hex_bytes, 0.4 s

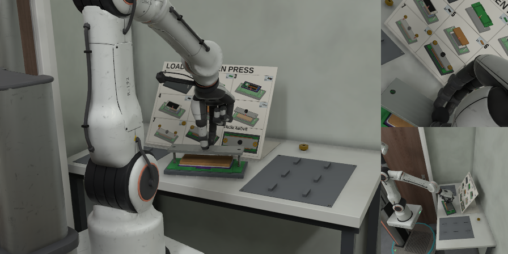R 30 428 1357, -1 100 1, 23 -1 97, 20, tips 22 44 176, 34 86 178, 9 85 178, -14 61 79, -31 60 72. Base. Camera 519, -1 27 96, 100 3 0

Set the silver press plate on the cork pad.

8057FA87C800800800F64800800800800800800800800800800800800800800800800800800
